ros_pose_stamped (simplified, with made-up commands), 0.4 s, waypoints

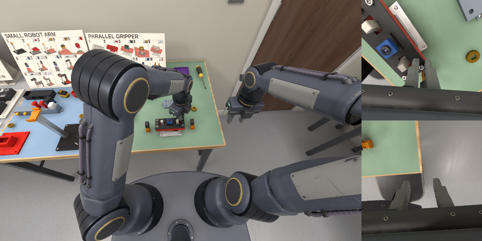R 337 -249 172, 0 0 -100, 0 -100 0, 40. L 429 -35 77, 0 0 -100, 77 -64 0, 9. Base. Head -4 58. Camera 41 -6 671, 53 -4 -85, -7 -100 0
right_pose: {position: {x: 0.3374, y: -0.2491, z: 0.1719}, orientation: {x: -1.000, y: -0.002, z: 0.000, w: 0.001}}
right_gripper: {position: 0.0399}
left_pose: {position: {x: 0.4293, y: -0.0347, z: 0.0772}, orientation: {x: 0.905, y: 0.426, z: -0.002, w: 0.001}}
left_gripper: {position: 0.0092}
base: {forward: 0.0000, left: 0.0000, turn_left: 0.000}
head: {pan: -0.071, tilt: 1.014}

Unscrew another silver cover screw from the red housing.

right_pose: {position: {x: 0.3374, y: -0.2492, z: 0.1718}, orientation: {x: -1.000, y: -0.002, z: 0.000, w: 0.001}}
left_pose: {position: {x: 0.4286, y: -0.0343, z: 0.0775}, orientation: {x: 0.856, y: 0.517, z: -0.003, w: 0.001}}
left_gripper: {position: 0.0063}
